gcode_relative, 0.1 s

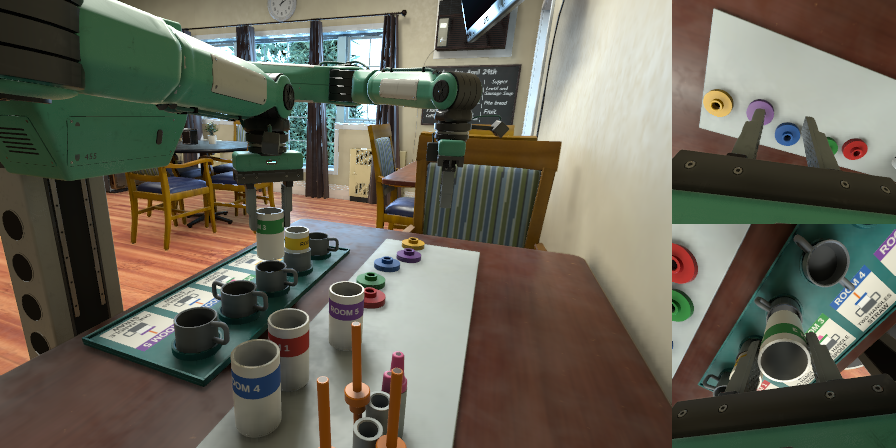R 445 13 139, 0 0 -100, -70 -72 0, 48. L 715 252 158, 0 0 -100, 15 -99 0, 42. Base. Camera 791 -539 326, -36 89 -28, 93 38 2

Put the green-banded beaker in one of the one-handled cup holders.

T1 G91 G1 X0.3 Y-0.2 Z-6.5 A0.0 B0.0 C0.0 S41.7
